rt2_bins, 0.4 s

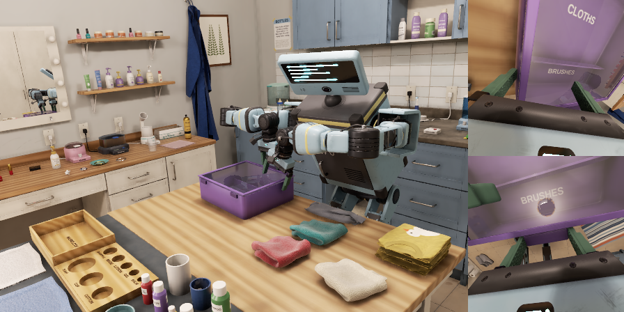R 324 -189 113, 0 1 -100, -3 -100 -1, 80. L 413 -83 104, 0 -40 -92, -2 -92 40, 110. Base. Camera 1435 928 619, -60 -75 -27, -76 64 -7

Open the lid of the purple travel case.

0 128 128 126 122 128 128 93 128 133 130 128 128 128 1 128 128 128
